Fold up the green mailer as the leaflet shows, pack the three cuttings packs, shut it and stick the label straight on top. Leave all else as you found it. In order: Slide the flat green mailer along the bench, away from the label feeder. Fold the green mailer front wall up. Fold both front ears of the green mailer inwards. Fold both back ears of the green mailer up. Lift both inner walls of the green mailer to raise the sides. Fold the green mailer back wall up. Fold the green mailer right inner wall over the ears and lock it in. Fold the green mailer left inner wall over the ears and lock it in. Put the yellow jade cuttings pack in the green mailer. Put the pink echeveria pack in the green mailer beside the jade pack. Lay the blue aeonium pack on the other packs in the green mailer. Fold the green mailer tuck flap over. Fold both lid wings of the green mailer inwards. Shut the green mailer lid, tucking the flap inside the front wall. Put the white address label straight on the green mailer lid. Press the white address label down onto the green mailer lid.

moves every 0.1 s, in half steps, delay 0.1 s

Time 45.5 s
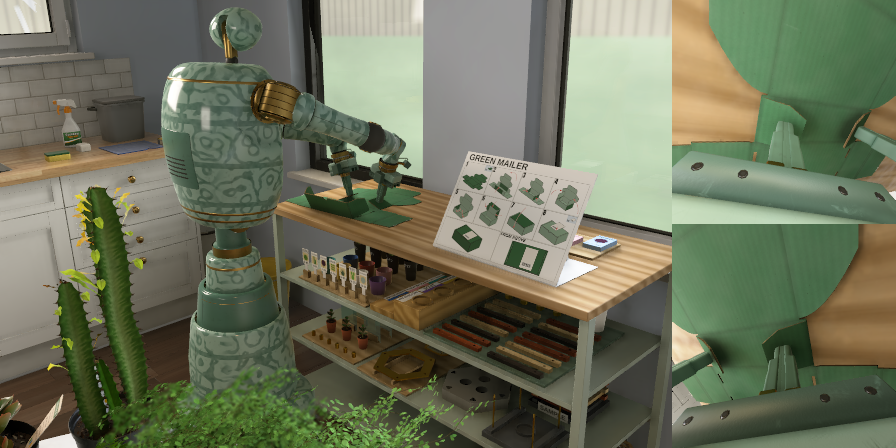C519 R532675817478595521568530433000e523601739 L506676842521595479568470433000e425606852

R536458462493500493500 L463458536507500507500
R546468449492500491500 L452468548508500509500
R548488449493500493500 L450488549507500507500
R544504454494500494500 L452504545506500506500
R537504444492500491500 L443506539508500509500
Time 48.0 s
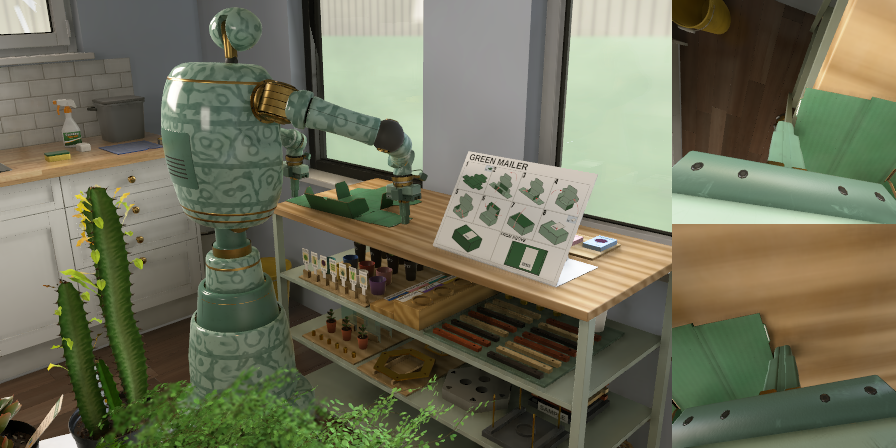C519 R552678764506600495572492431000e534594702 L453679858494600504572507431000e389600869

L504500496
R490502507 L503498500
R491492508 L501492499
R491480508 L501482496
R491472508 L504474493
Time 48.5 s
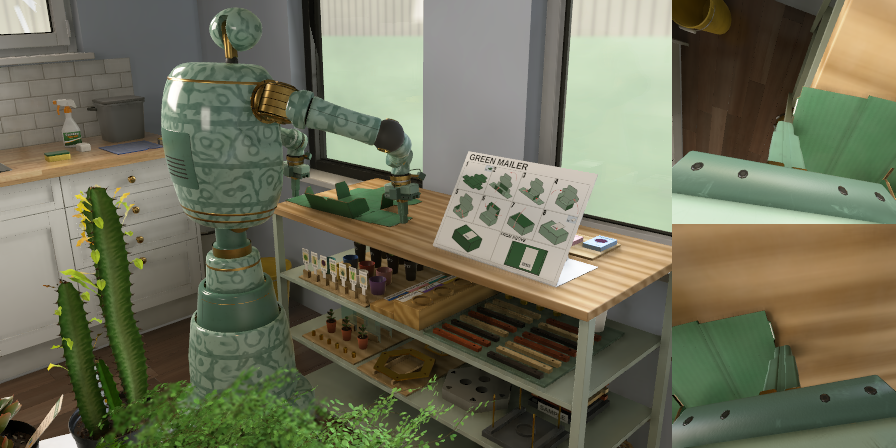C519 R550677765506600494572492431000e534594703 L453678858494600505572508431000e390600869

R489470508 L509472492
R489470511 L511472489
R487472513 L511474486
R484476515 L514474483
R481476518 L516476482
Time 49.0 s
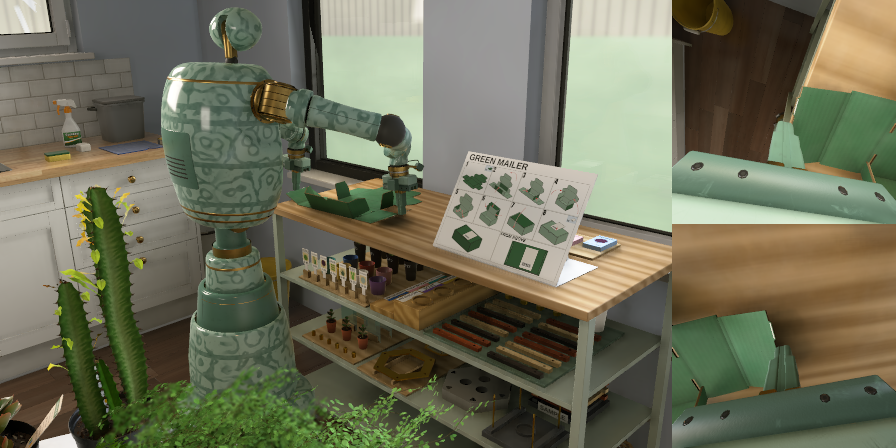C519 R549670766506600494572491431000e535591702 L455671857494600505572508431000e391597871

R480478520 L517478480
R480484520 L519482479
R484492515 L514492483
hold
hold
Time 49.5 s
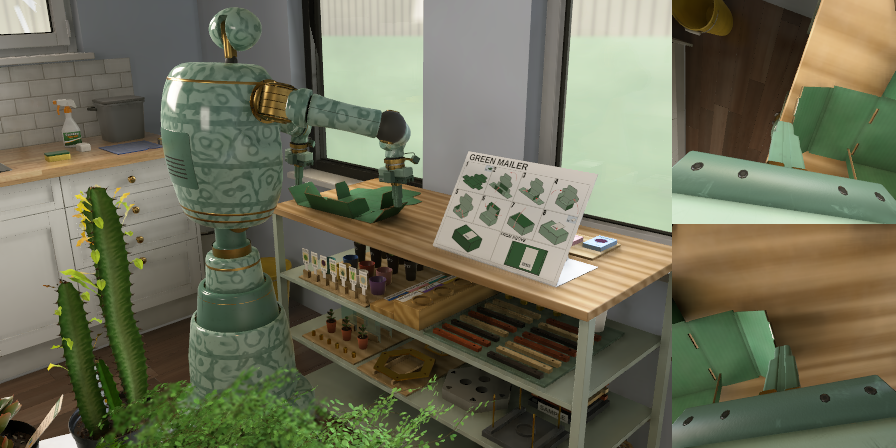C519 R546665769506600494572491431000e536588704 L458666854494600505572508431000e394594871

hold
R501500499506500506500 L499500499496500496500
R511494492508498509500 L491496508493500493500
R520494483513498513500 L483496517487500487500
R519498479517500517540 L477498520483500483540
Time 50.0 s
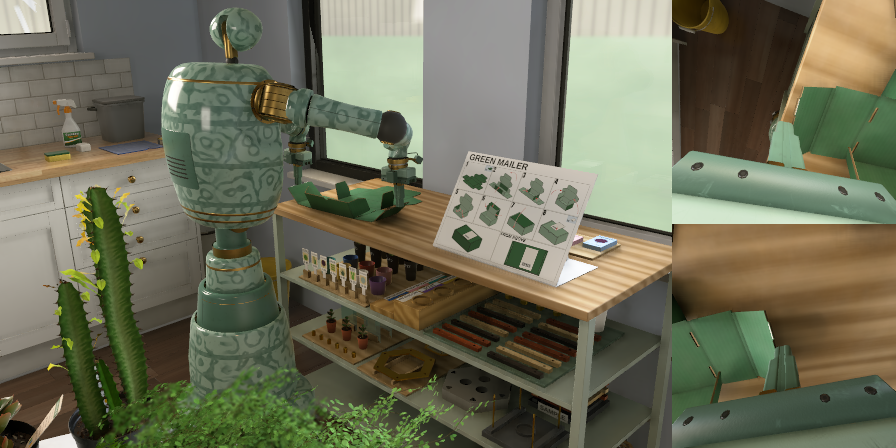C519 R548664768502600498573497431000e536588701 L457666855497600502572503431000e391594871

R510504487520500520500 L487504510480500480500
R499510499522500523500 L501510499478500477500
R494512506522502523500 L507512493476500476500
R491512508524500524500 L507510490476500476500
R490510507524500524500 L506508492476500476500
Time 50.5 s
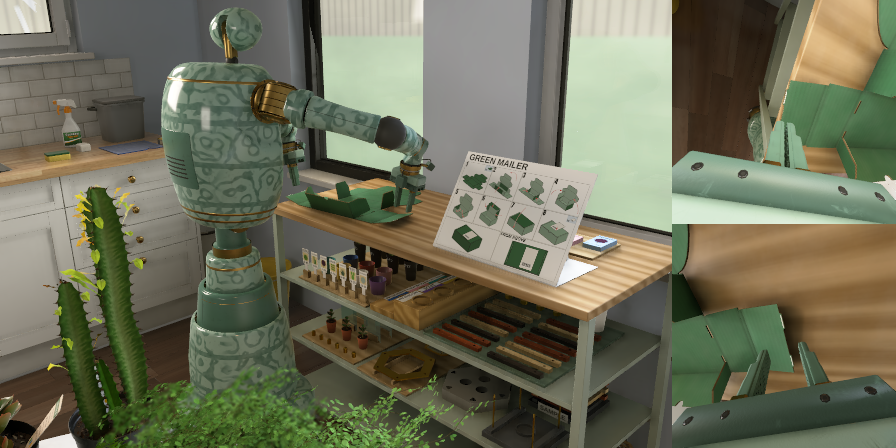C519 R549667767481597517570525433040e534591693 L455668856518597482570475433018e377596871

R491508506521502521500 L506508494479500479500
R496504504514500511500 L506506497489500486500
hold
R500500500501500501500 L500498500499498499500
hold
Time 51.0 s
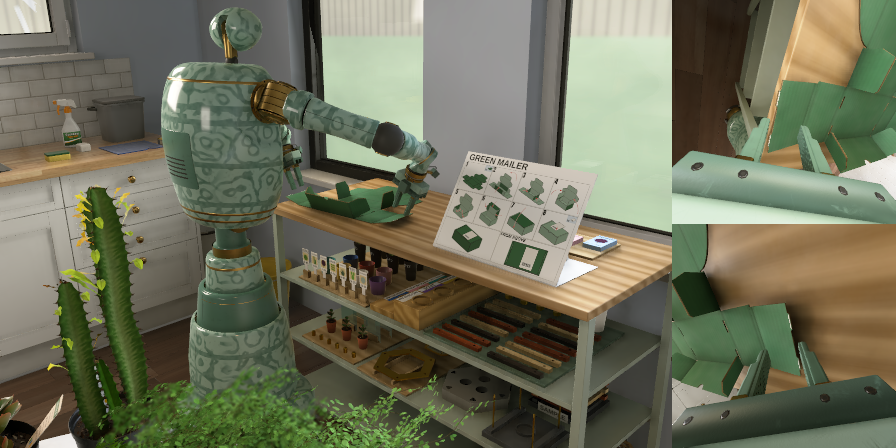C519 R548668768470591529566542438040e533594691 L457669855530591471565458437040e371598870

L499500499
hold
R499498499
R499506499 L499506499
R499520501 L501520496
R497530506 L504530496
R499532507 L506532494
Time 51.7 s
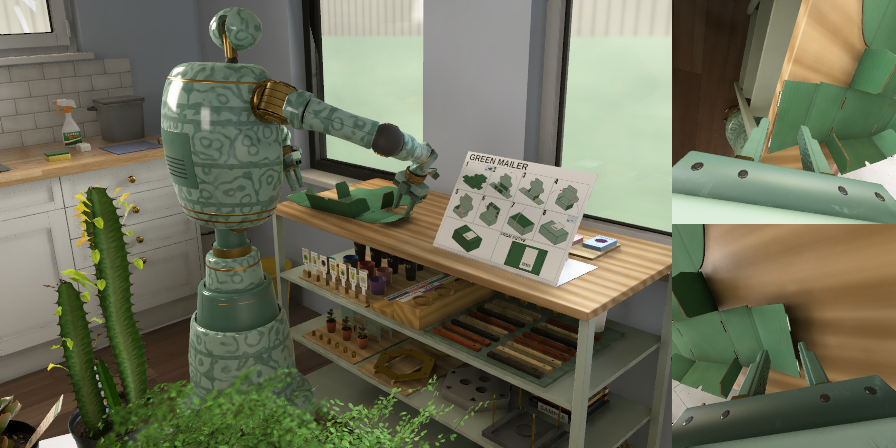C519 R548670768469591529566543438040e532595692 L457671855530591470566458438040e371599870

R493522510 L509522489
R484508515 L516508482
R479490518 L519490482
R481472515499502499500 L516472485501500501500
R483464517496500496500 L516462482504500504500
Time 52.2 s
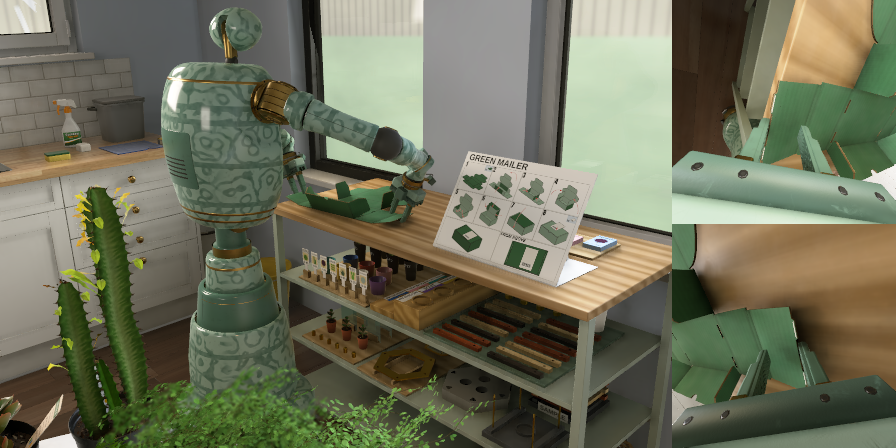C519 R545674771469591529566542438041e532598695 L460675852530591471566458437040e375602869

R480466520493500493500 L519466479507500507500
R477474522489500489497 L521476476511500511497
R476484524483500483500 L523486475517500517500
R477494522479500479490e511480543 L521494476521500521490
R480502520478500477500 L520500480522500523500
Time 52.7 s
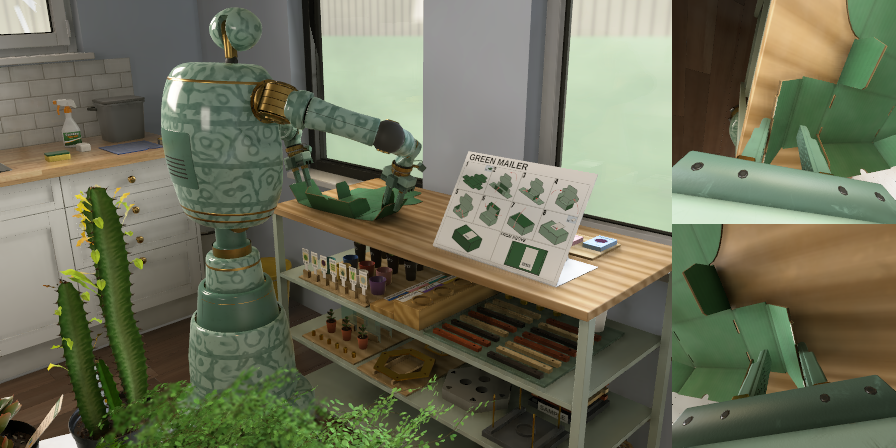C519 R540667776478595521569530434038e534593698 L465668847521595479569470434038e384600870

R484506515478500477486 L516506485524500524485
R487508513476500476500 L513510487524500524500
R494506506482500481486 L506506494518500519486
R501504499490500490500 L499502501
R500500500 L499498499501502501500
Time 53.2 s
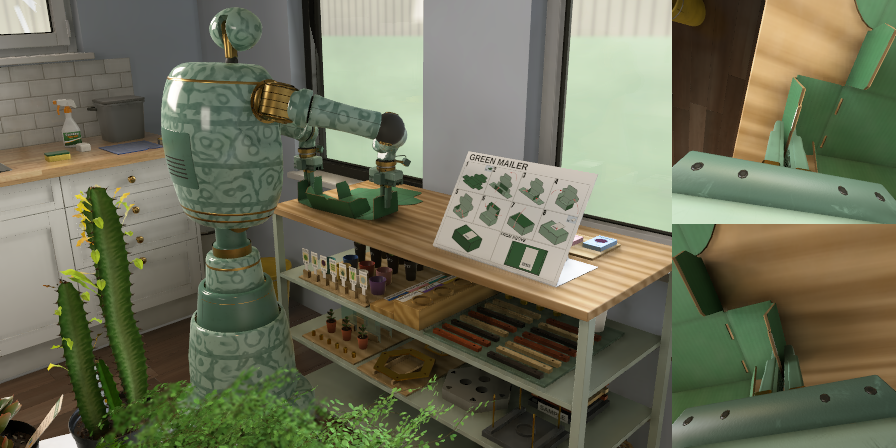C519 R537668779499600501572501431003e535590710 L468670844500600499573499431002e402598868

hold
L499500499500500500500
hold
hold
R494476506500500500500 L507476496
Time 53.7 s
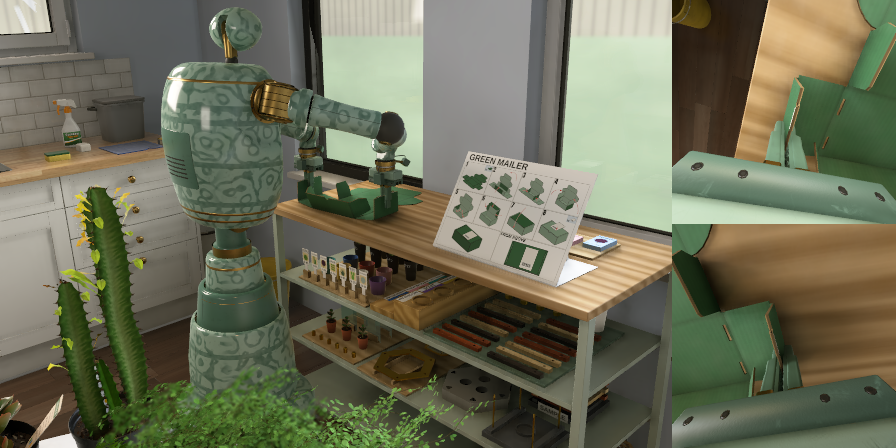C519 R537668779500600500572500431002e535590711 L468670844500600500573500431002e403598867

R489454514 L516454490
R480444522501498501500 L524444482
R473444529 L527444473
R464450535 L534450466
R460460539 L540460461
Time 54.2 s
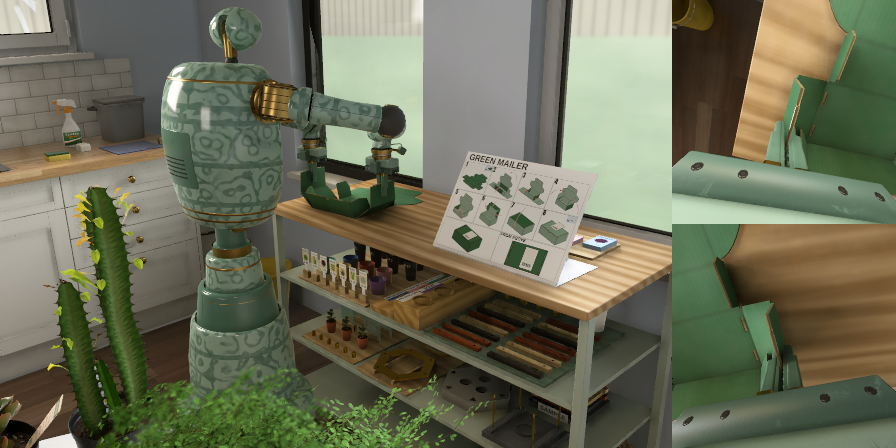C519 R533658783500600499573499431002e536585713 L473659840499600500573501431002e408593868

R454472542 L544472456
R454484545 L546484455
R454496545 L543496455
R463504536 L536502462
R493500504 L507500493
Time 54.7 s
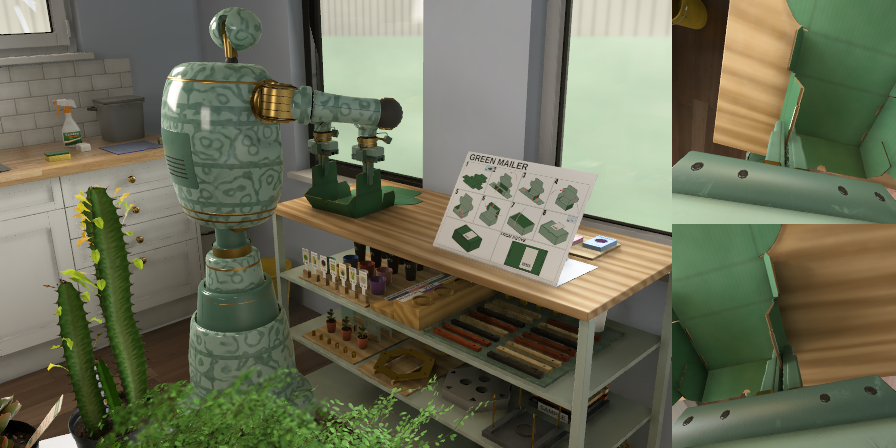C519 R521651795500600499573499431002e535582725 L484653829499600500573501431002e422589862

R524496473 L476494524
R538500459 L460498539
R538504459500500500540 L457504539500500500540
R528498472500500500540 L470498529500500500540
R517484483500500500531 L483484517500498500540
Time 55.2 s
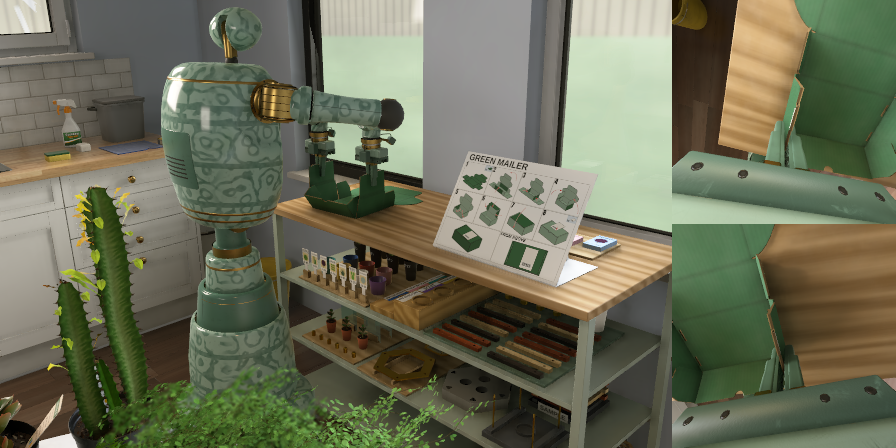C519 R526652790500600500573500431020e536582719 L479653834500600500572500431007e415589866

R507460493 L491462506501498501512
R503440497 L496442501501500501500
R499434499 L499434501
R501438504499500499485 L501438499500504500500
R518468527 L516468482500524500500
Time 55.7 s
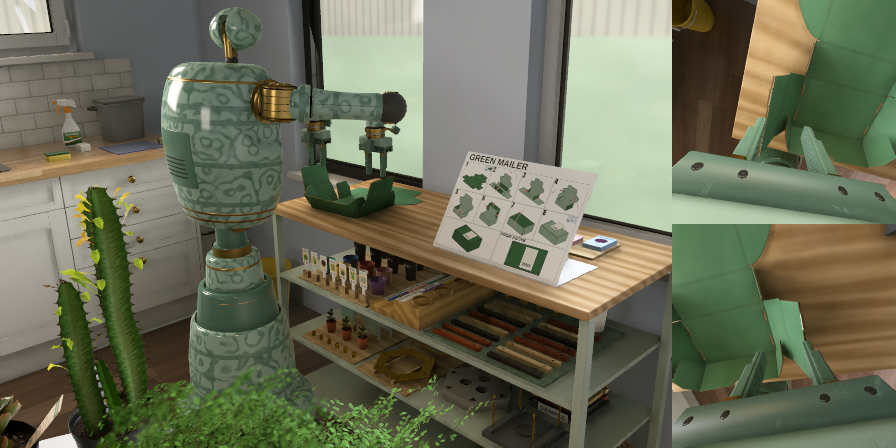C519 R529641787500600500573500431051e537576716 L477642836500600500573500431050e413582869

R536500554 L533500468500544500500
R550518574 L541516462500554500500
R556524582 L540520461500560500540
R546542575 L536524462500560500500
R533562560 L533530465499560499500e534540466
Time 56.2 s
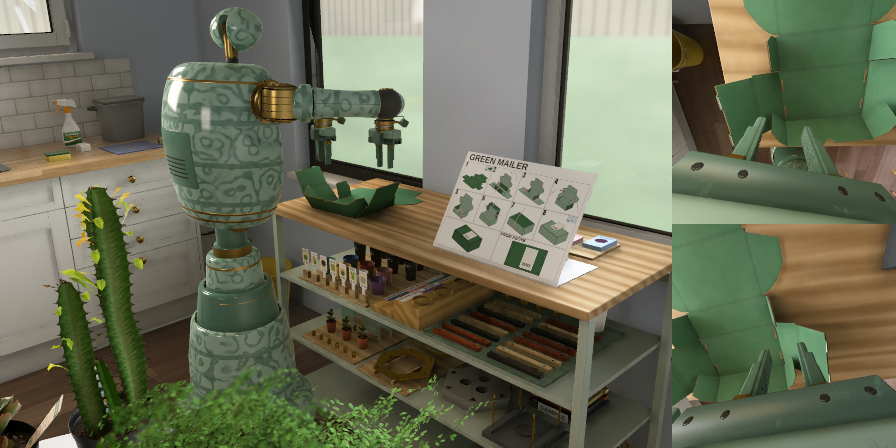C519 R539639803499600499573500431036e534576731 L486641829499600500540500408064e423583863

R518576538 L529538469499560499500e524548468
R506574520 L523544475501560499500
R500546508 L519546476501560499500
L517550478500560497500
L517552480500560497500
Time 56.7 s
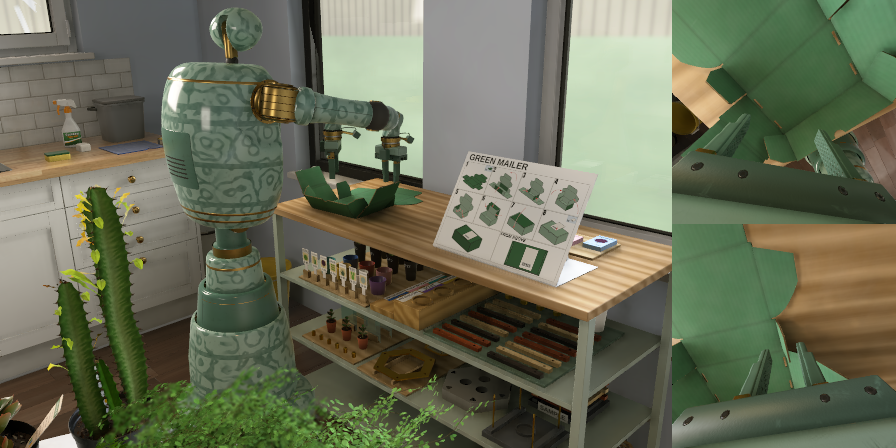C519 R543656812500600499573500431036e526586744 L493652821499600500484500401090e430594854

L517552480499558499500
L517552480500558500500
L516546482501554499500
L509528489500532497500
hold
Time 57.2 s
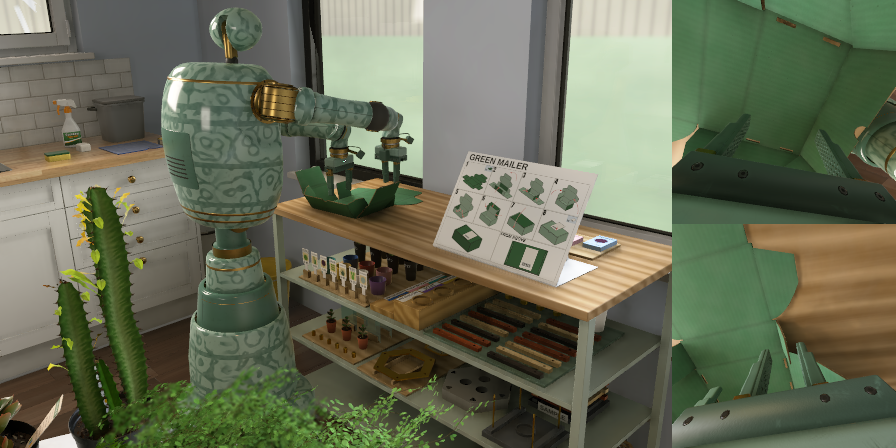C519 R543656812500600500573500431036e526586743 L498666816499600500435499424090e433604845

hold
L497498500500500500500
L499498499
hold
hold
R499498499
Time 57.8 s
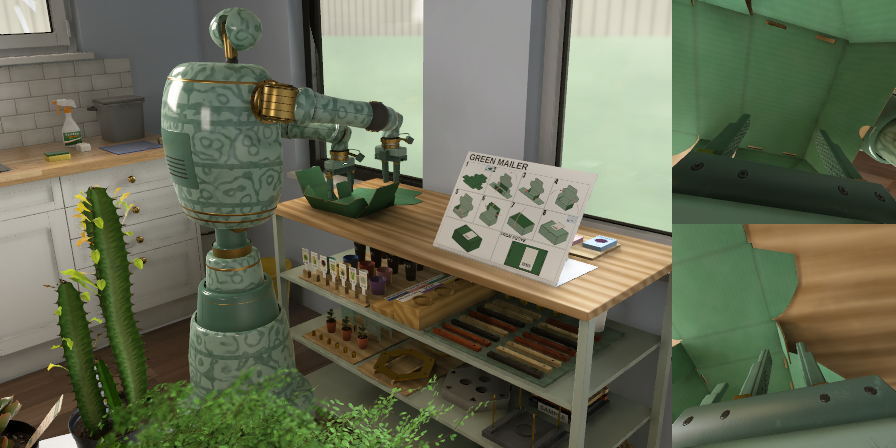C519 R543656812500600500573500431036e526587743 L498667815500600499431499427090e433605845

hold
hold
hold
R500520500500500500497 L500518497
R500542500 L501538496
R500552500 L503544494
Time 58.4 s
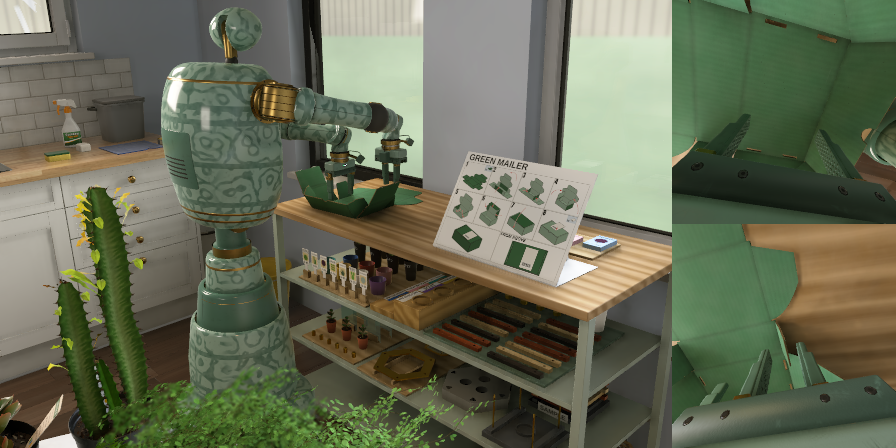C519 R543659812500600499573500431033e526587744 L498670815499600499431499427090e433606844

R500548500500500500497 L501540496
R494532506 L500530497
R490514510501500499497 L500520500501502499500
R491502508 L500516500
R496500501500500500497 L497516500
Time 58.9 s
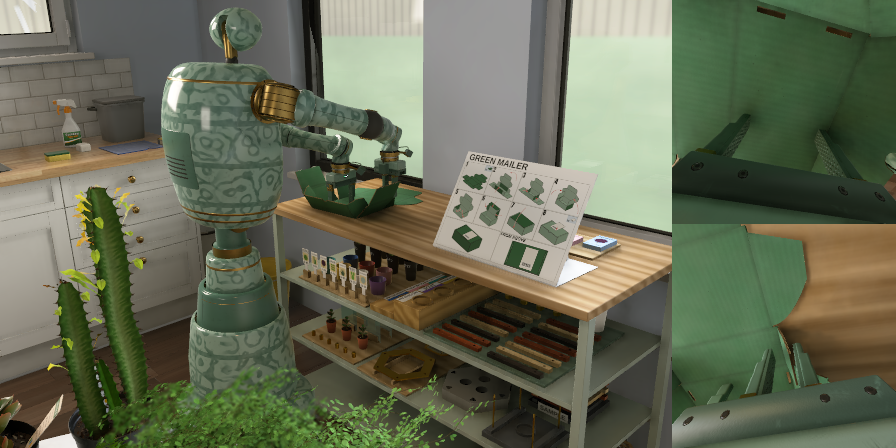C519 R542668814500600500573500431027e522593747 L499679815500600500431500428089e433610840

L497514500
R500500500500500500497
hold
R501500501500500500497
hold
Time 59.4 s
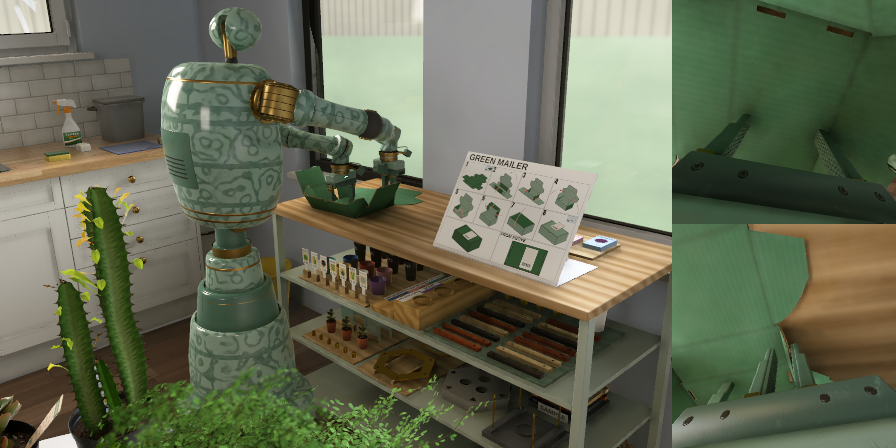C519 R542668814500600500573500431018e522593747 L499679815500600500431500428089e433611840

R500500500500500500497
hold
R503498500500500500497
R501498501
R501500501500500500497
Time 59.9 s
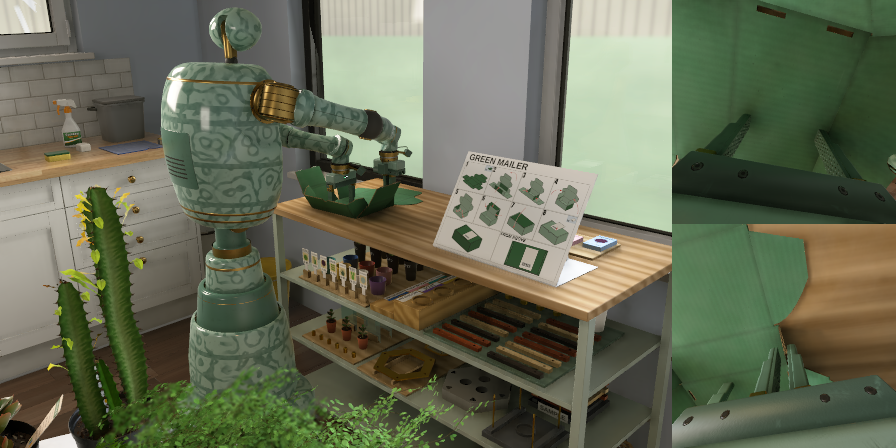C519 R542668814500600500573500431012e522593747 L499679815500600500431500428089e433611840

R500500500
R500500500500500500497
hold
hold
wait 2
R493490490506500494500
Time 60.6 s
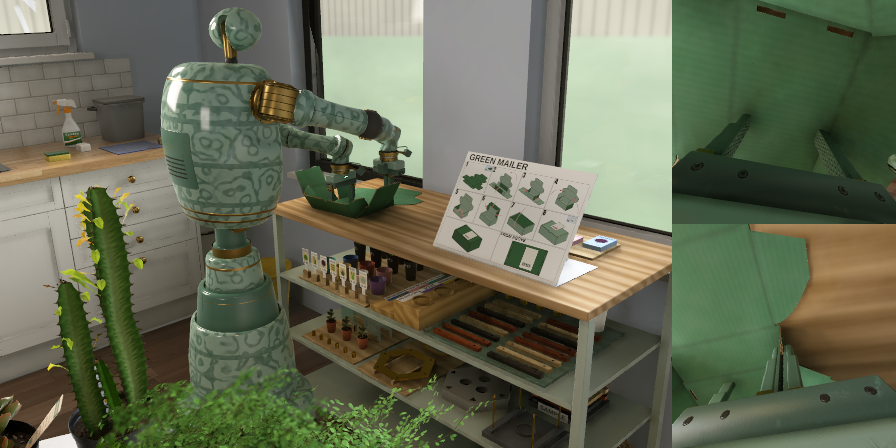C519 R541668814500600500573500431003e522593747 L499679815500600500431500428089e433611840

R483482477510500487500
R475480469513500485500
R469482469514498486500e533480434
R465490467514498486500
R463498466513498487507
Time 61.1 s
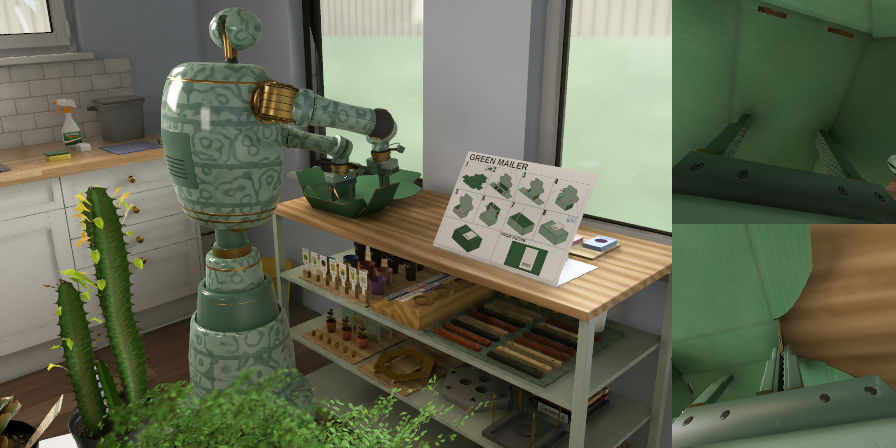C519 R537664809511599511572500431004e530590733 L499679814500600500429500429089e433611840

R462508464511498489500
R462518464511498489500
R465526467513498487500
R468534470513498487500
R472540474510498487500
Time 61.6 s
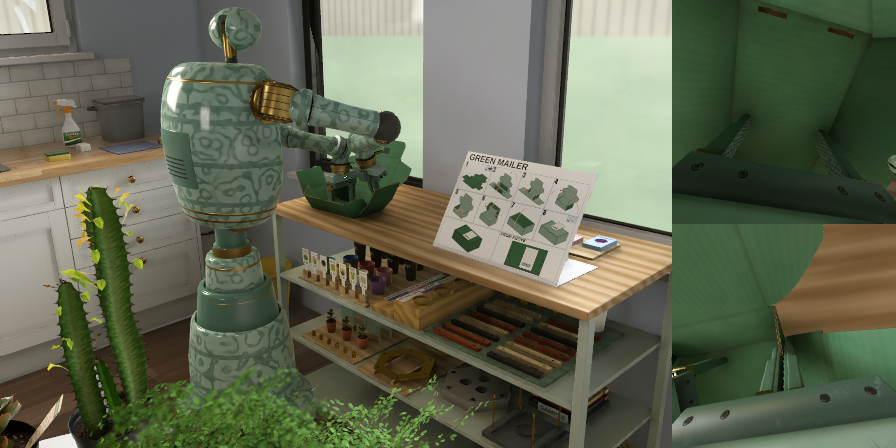C519 R529665800525593526572500431004e533592719 L499679814500600500429500429089e433611840

R478538480510498487500
R487526487
R494514494500500500500
R497508500
hold
